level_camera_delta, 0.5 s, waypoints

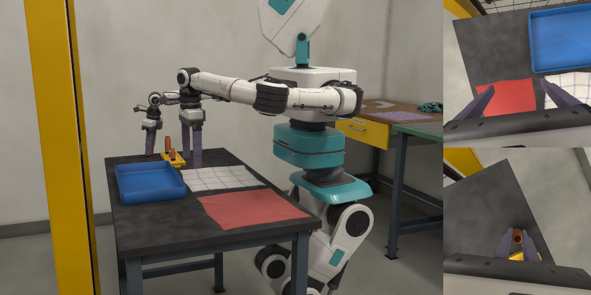R -350 487 1914, -17 98 5, 28 0 96, 24. L -100 352 1284, 0 100 0, -32 0 95, 128. Base. Camera 1313, 0 24 97, 100 1 0

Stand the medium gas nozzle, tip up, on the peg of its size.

R502475500500500500476 B500500500
